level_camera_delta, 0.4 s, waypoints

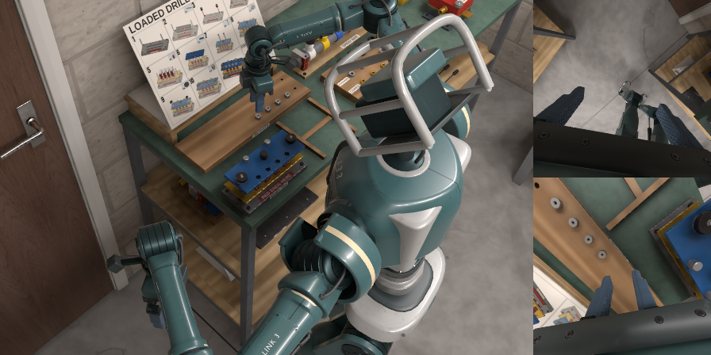R 20 1156 1147, 0 100 -1, 36 -1 -93, 30. L -154 1101 544, 0 100 0, 19 0 98, 110. Base. Camera 1286, 3 79 61, 100 -4 0

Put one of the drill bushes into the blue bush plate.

R507550545500501500500 L500500500 B500500500
